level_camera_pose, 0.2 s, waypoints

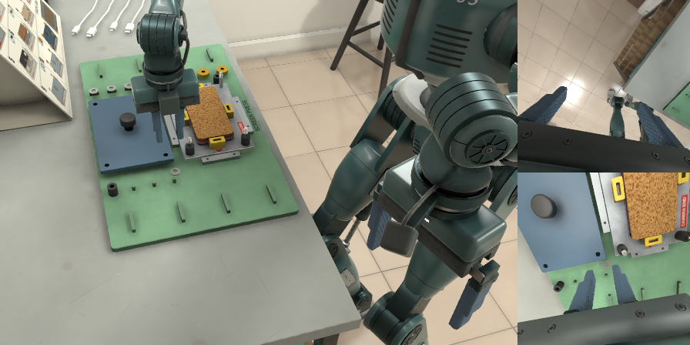R -139 748 866, 0 100 0, 96 0 29, 28. L 184 523 389, 0 100 0, -58 0 81, 110. Base. Camera 842, 2 70 72, 100 -3 0
R465687467500600500596500529028 L546631347500600500442500581110 B500500500

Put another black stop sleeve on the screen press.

R446688452500600499596500529028
